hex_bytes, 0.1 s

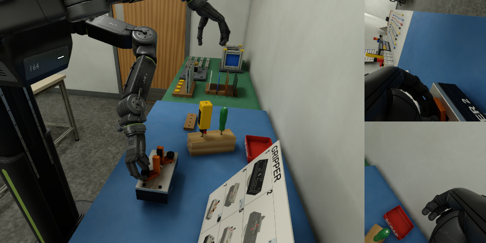R 98 130 727, 1 100 -1, 99 -1 13, 58, tips 12 4 105, 18 74 106, 3 75 106, -11 75 102, -23 77 91. L -102 464 470, 45 89 -9, 23 -2 97, 21, tips 12 -24 104, 20 -57 105, 5 -57 105, -8 -34 53, -17 -33 48. Base. Camera 570, 1 51 86, 100 -3 0

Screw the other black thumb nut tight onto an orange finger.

7F47FE7FE8008008004618008008008008008008008008008008008008008008007FA7FB7FC80A7F9802ED3800800800800800800800800800800800800800800800800800800
